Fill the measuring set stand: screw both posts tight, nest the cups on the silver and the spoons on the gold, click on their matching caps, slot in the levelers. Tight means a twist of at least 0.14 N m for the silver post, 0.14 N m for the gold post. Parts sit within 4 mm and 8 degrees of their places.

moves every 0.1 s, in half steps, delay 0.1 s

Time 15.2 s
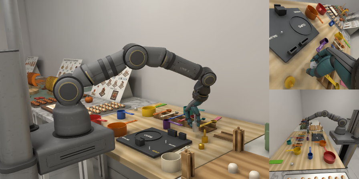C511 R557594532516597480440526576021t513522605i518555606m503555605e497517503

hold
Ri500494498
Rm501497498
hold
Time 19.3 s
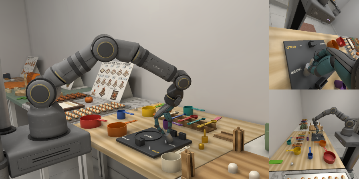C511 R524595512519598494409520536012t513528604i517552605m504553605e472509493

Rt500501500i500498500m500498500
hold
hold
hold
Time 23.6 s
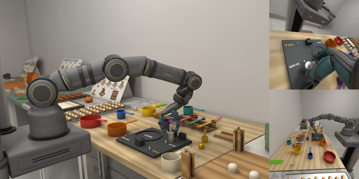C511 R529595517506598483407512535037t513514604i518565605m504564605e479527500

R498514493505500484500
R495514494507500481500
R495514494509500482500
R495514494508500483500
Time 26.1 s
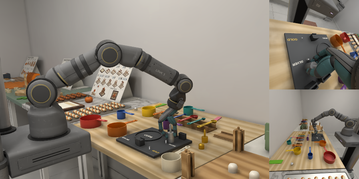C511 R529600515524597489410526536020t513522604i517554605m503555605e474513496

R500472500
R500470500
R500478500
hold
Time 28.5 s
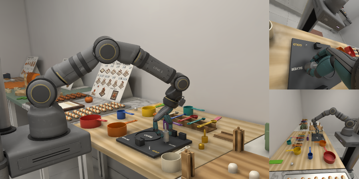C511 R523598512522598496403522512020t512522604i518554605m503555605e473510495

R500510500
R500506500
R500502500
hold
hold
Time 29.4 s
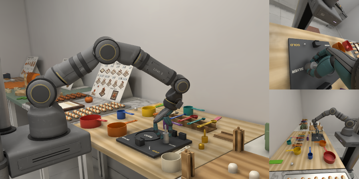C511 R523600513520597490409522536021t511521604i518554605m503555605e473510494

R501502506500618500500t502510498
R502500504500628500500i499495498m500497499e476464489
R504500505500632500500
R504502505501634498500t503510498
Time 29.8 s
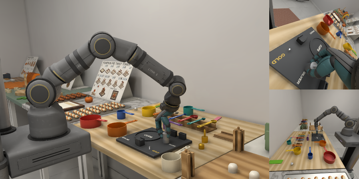C511 R523600513508597478461523589021t511521604i518553605m503555605e469504491

R505502504501636498500i500496499
R503500502501636498500
R504500501500634500500
R504500501500630500500
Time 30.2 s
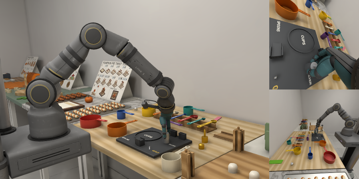C511 R523600514489597480543522587020t511522604i518554605m503555605e462496492

R503502500500620500500
R503500500500604497500
R503500500498578499500
R500500500498554499500
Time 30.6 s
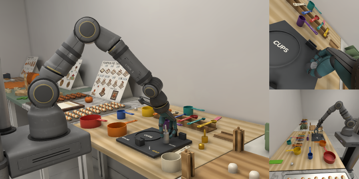C511 R524600514480598492589522541020t512522604i518554605m503556605e456493501

R500500500500530500500
R499500502
hold
hold
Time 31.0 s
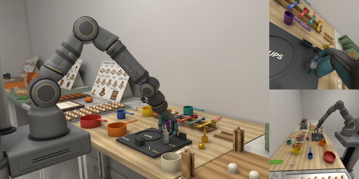C511 R524600514479598495593522528021t512522605i518554605m503556605e455493504

Rt503507499m501497499
Rt501502500i500499500m500499500
Rt500499500i500501500m500501500
Rt500499500i500501500
Rt500498500i500502500m500502500
Rt500497500i500503500m500502500
Rt500496500i500506500m500505500
Rt501497500
Rm500502500
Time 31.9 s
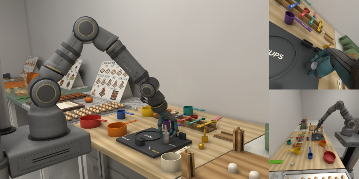C511 R524600514479598494593522529030t511518605i518560606m503561606e455493504

hold
R501500498500496500500
R501500498499478502500m501500500
R500500500498454503500
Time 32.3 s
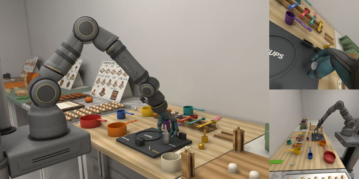C511 R524600514479598493592522533032t512517605i518562606m503562606e456493503

R500500500498424503500e524508463
R501500498496400505500
R500500497496382502500
R498498499496374502500
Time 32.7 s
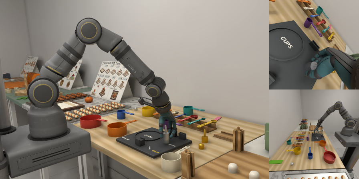C511 R524600513485597479559526577033t512517605i518562606m504562606e461495496

R497498500499368502500
R496498499499368502500
R497500498502366501500
R495500496502370501500
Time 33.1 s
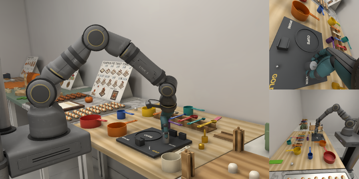C511 R524600513505596474481527595033t512517605i518562606m504562606e467501492

R498500496500382503500
R498500496499398502500
R498500499500424500500
R498500499500446500500t500503500i500496500m500496500
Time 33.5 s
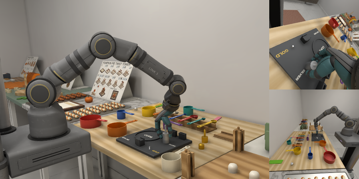C511 R524600513520597483426526562033t512517605i518562606m504562606e471507492

R500500500500470500500t500506500i500494500m500494500
Ri500494500
Rt500505500i500494500m500494500
Rt501500500i499498500m500499500
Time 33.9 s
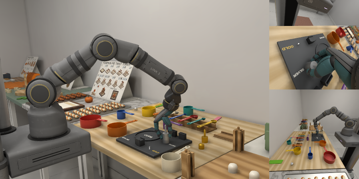C511 R524600513522597486418526552023t513521605i518557606m504557606e471508493

Rt501505499i499495499m500498499
Rt501511497i499492497m500496498
Rt501514496i500490497m500495498
Rm500495498
Rt500510497i500492497
R500498500500504500500t500508498i499493498m500496499
R500498500500522500500
R502498501498546499500
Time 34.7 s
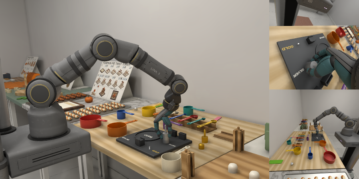C511 R524600513521597485419526553021t513523604i518556605m504556605e471507492

R503498502498576499500t500508498e487480500
R505498504498600499500
R505498504501618498500
R506500502501628498500t501510497i500492498m500495498
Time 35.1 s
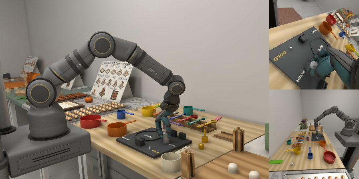C511 R524600513512596476455527585021t512523604i518556605m504557606e468503492

R506500502501632498500t501512497i499491498
R507498501500632500500t501513496
R506498499500632500500
R507498498498634499500
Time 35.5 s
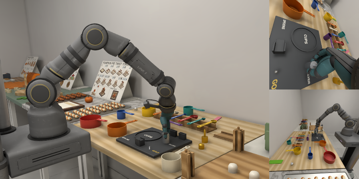C511 R524600513490596475534526590021t512522604i518556605m503556605e462496494

R505500496498634499500
R506500495498634499500t500511498i500492498m500497499e462490585
R505500494498634499500t500509498i500494498e460506608
R504500495498634499500e456524625
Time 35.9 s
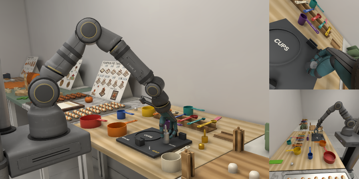C511 R524600513475596491590527534021t512522604i518556605m503556605e456494508

R502500494498634499500
R501498493498634499500t501511497i499493498
R501498493498634499500t501513497i499492498m501496499
R499498494498634499500e474594599
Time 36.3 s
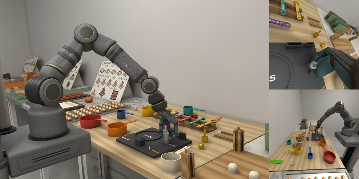C511 R524600513476596513585527454021t512522604i518555605m503556605e448504530

R499498494497634498500
R498498496498634499500t502513496
R497498498498636499500t503513496
R495498496500636500500
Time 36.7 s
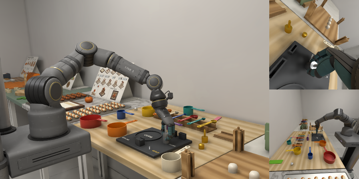C511 R524600513494597525522526406021t510523604i518555605m504556605e448520540

R496498499500634500500
R496498499500634500500
R497498500500634500500e550532471
R496500502502632501500
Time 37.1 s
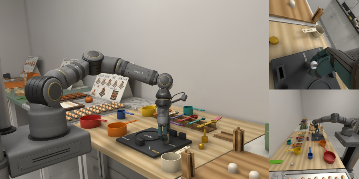C511 R524600513516597520443525422021t511523604i518556605m504557606e456527537

R496500502503620500500
R499498502503604500500
R499498502503578500500
R499498502503556500500t504512497i499491497
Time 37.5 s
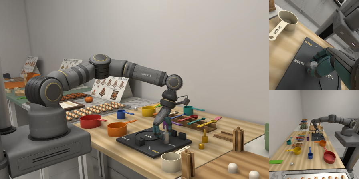C511 R524600512525597504405525480021t511523604i518556605m504557605e462529532

R500498500501530498500
R500498500500514500500
Rt502508498i499494499m500497499
hold
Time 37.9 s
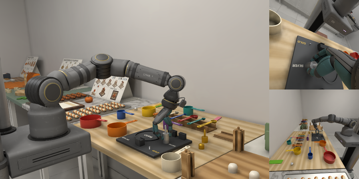C511 R524600513526597500403526498021t513523604i518556605m504556605e463528531

hold
Ri499493498
hold
R501496498
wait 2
Rt502506499i499495499
Rt501502500i500498500m500499500
Rt500499500i500501500m500501500
Rt500499500i500501500m500501500
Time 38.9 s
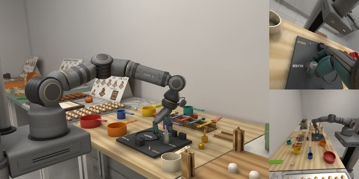C511 R524600512526597500403526498023t513522604i518557606m503557606e463528531

Rt500498500i500502500m500502500
Rt500497500i500502500m500502500
Rt500496500i500504500m500504500
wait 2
Ri500500499m500500499
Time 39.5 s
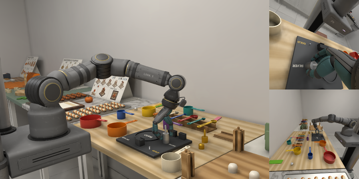C511 R524600512526597500403526498032t512518604i518562606m503562606e463528531

R500500500500496500500
R500500500500478500500e494504508
R500500497500454500500
R500500497500424500500
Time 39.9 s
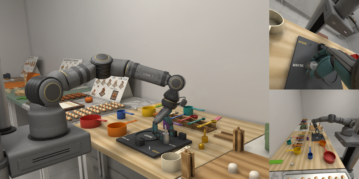C511 R524600512526597503404526486032t512517604i518561605m503562605e462528532

R500500497500400500500e471498528
R501498498500382500500
R502498497500372500500
R504498498499368502500e451476531
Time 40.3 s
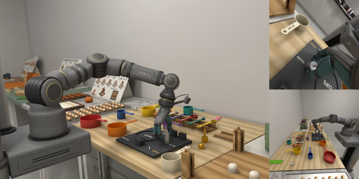C511 R524600512518597519436526428032t512517604i518562605m503562605e456527537

R506500499499366502500
R506500499500366500500
R504500501500366500500e461450505
R504498501500366500500
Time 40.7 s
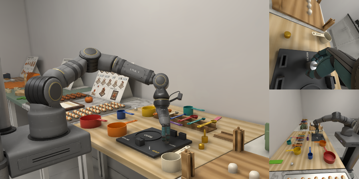C511 R524600513496596526512526404032t512517604i518562605m503562605e448519540

R503500502500366500500
R503500502500366500500
R503500502500366500500
R502500504500366500500
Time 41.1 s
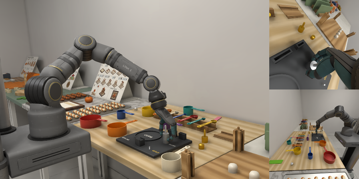C511 R524600513477596514580527446032t512517604i518562605m503562605e448505531

R502498504500366500500
R502496504501366498500
R502494504501364498500
R500494503503364500500e539488391
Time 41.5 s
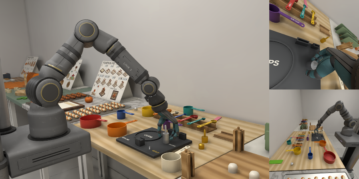C511 R523600513475596492593527525032t512517604i518562605m503562605e455494508

R499496504502364501500
R498498503503366502500
R496500502503366502500
R496500499503366502500
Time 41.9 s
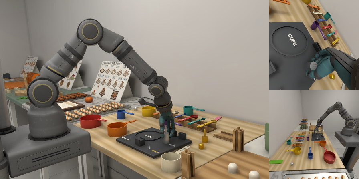C511 R524600513489596475542527587032t512517604i518562605m503562605e462496495

R494502498500366503500
R494502498500366503500
R494502498500368503500
R495500496500380503500
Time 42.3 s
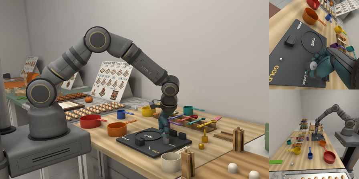C511 R523600513511596476461527588032t512517604i518562605m503562605e468503492

R498500496500398503500
R500500497500422500500
R498500499500446500500t500503500i499498500m500498500e507512513
R498500499500470500500t500505500i499496500m500496500
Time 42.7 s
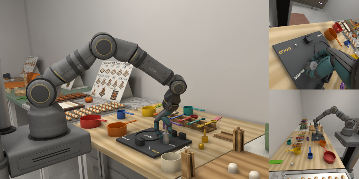C511 R523600513522596485421526555031t512518604i518561605m503561605e471507493

Rm500496500
Rt500504500i500496500m500496500
Rt500499500i500496500m500496500
Ri500496500m500498500
Rt500503500i501500500m500500499
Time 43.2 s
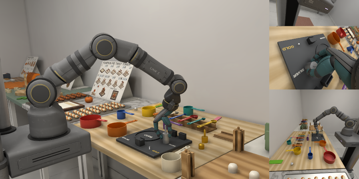C511 R523600513522597486418526551024t512520605i517556605m503556605e471507494

Rt501509498i500497499m500499499
R502498501500504500500t501514497i500494498m500497499
R502500501500522500500t501514496i499492498m500495499
R500500503500546500500
R500500503500576500500t501508498i500495499m500496499
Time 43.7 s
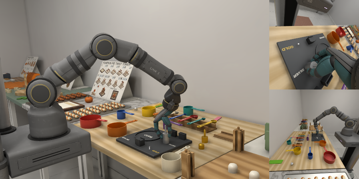C511 R523600513521597484422526557020t512523604i518555605m503556605e471507493

R502500504500600500500i500495499
R505498504500618500500t501509498
R506498502498628499500t501510498
R506500502500632497500t501511497i499494498
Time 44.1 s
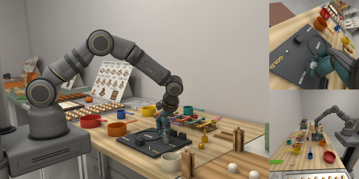C511 R523600513507596475472526592021t512522604i518555605m503556605e467501492

R506500499500634497500t501513497i499493498
R506500499501634498500m501496499
R507500498500634500500
R505500496500634500500e464480563
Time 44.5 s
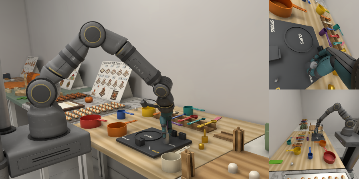C511 R524600513486597478552526581020t512523604i518555605m503556605e460495496

R504500495500634500500
R502500494498634499500
R502500494498634499500
R501502493498634499500
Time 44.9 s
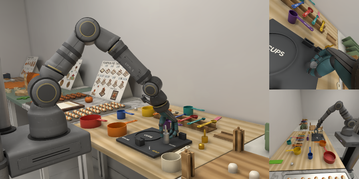C511 R524600513474597496595526514020t512523604i518556605m504557605e453495513

R501500493498634499500
R499500494497634500500
R498500493497634500500
R496500495497634500500e489596573
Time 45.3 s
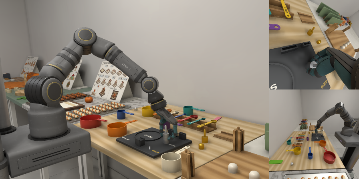C511 R524600513480597517573526437021t513523605i518556605m504556605e447508535

R495500496500636500500
R495500496500636500500
R494500498500634500500
R493500499500634500500e542552492
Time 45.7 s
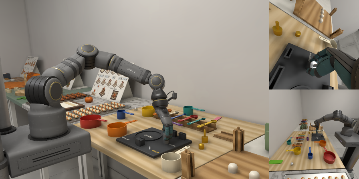C511 R524600513500597526500526403021t512523605i518556605m504556605e450522540

R493500499500634500500
R493500502500634500500
R495500504500632500500
R495498504500620500500
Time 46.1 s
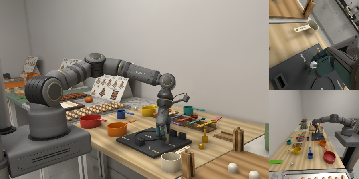C511 R524600512520597516428526436020t513523605i518556605m504556605e458528536

R496498502500604500500
R498498503502578501500
R498498503502556501500e511504489
R499498502501530498500
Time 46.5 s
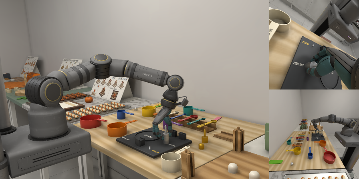C511 R524600512525597502404525490020t513523605i518555605m504556605e463529532

hold
hold
R499498502500500500500
hold
hold
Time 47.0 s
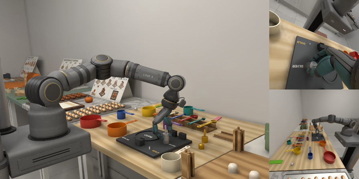C511 R523600512526597499403526500020t513523605i518555605m504556605e463529532

Rt501510498i500494499
Rt500503499i500498499m500499499
Rt500499500i500501500m500501500
Rt500499500i500502500m500502500
Rt500499500i500502500m500503500
Rt500498500i500503500m500503500
R501500498t500496499i500504500m500504500
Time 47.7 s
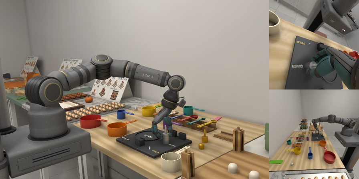C511 R523600513526597500403526499026t513520605i518558605m504559605e463529532

hold
Rt500498500
hold
R500500500500496500500i499501500
R500498497500478500500
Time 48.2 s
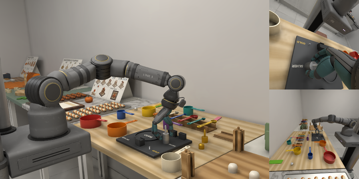C511 R523600513526597500403526499032t513516605i518561605m504561605e463529532

R500498497500454500500
R502498497500426500500
R502498497500404500500
R504498498500386500500e463494532
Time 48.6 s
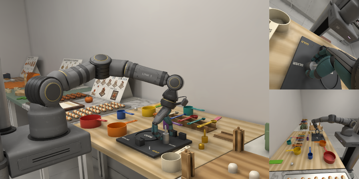C511 R524600512525597508409526468033t513516605i517562605m504561605e460528534

R505498496500376500500
R505498496499370502500
R506498499499368502500
R506500499499368502500
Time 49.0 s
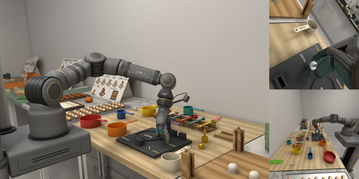C511 R524600512511597523459526413033t513516605i517562605m504561605e452525540

R504500501500368500500e458454508
R504500501500368500500
R503498502500368500500
R503498502500370500500
